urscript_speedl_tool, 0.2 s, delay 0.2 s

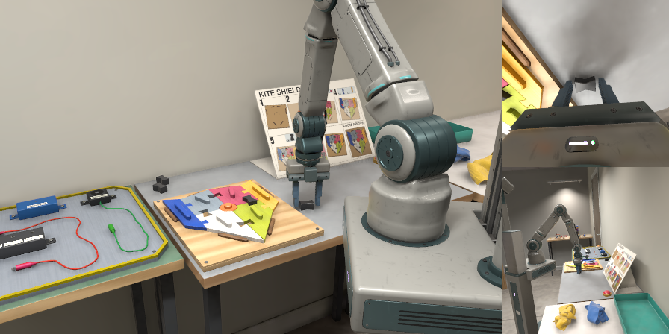R 148 547 1118, 0 100 0, 100 0 10, 50. Base. Camera 569, -1 37 93, 100 1 0

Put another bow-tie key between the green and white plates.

speedl(in_tool([-0.001, -0.003, -0.062, 0.00, 0.00, 0.00]), a=5)
rq_move(193)
set_base([0.000, 0.000, 0.00])
